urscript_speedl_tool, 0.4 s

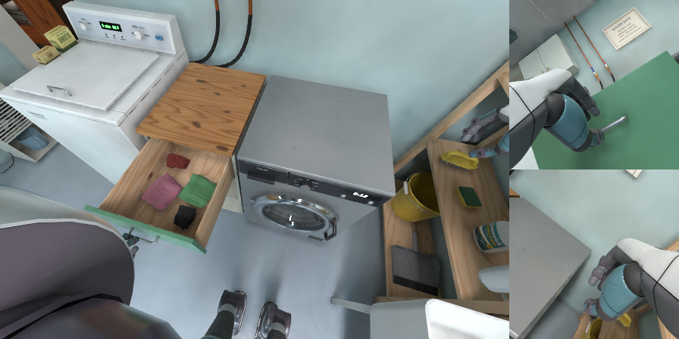R 583 412 333, 2 99 17, 12 -17 98, 27, tips 21 34 153, 30 82 154, 6 82 154. L -426 728 135, 25 54 80, -16 84 -52, 27, tips 21 -34 153, 30 -82 155, 6 -82 154. Base. Head 17 58. Camera 1493, 0 85 52, 100 0 0

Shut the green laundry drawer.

speedl(in_tool([0.000, 0.000, 0.000, 0.00, 0.00, 0.00]), a=5) # right
rq_move(198) # right
set_thumb([0.000, 0.000, 0.000]) # right
set_index([0.000, 0.000, 0.000]) # right
set_middle([0.000, 0.000, 0.000]) # right
speedl(in_tool([-0.002, 0.000, 0.014, 0.00, 0.00, 0.00]), a=5) # left
rq_move(197) # left
set_thumb([0.000, 0.000, 0.000]) # left
set_index([0.000, 0.000, 0.000]) # left
set_middle([0.000, 0.000, 0.000]) # left
set_base([0.000, 0.000, 0.000])
set_head([0.00, 0.00])
